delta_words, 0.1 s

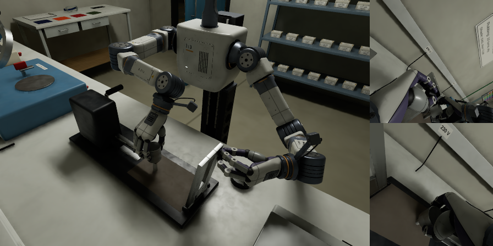R -95 515 528, 0 100 0, -62 0 -78, 39, tips 16 19 124, 21 74 126, 4 73 126, -12 67 122, -28 87 110. L 110 411 417, -83 -6 55, 55 0 84, 7, tips 14 -37 123, 24 -54 124, 4 -63 125, -10 -40 58, -21 -39 53. Camera 625, 1 60 80, 100 -1 0

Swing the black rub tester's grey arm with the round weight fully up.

R left 2 up 13 away 2 tipnear 3 ccw 1 tipright 3 close 15t503540486i499476493m501486496r500500500l500501500 L left 1 down 2 tipaway 0 close 7t506467483i496515493m501519490r499499499l500499499
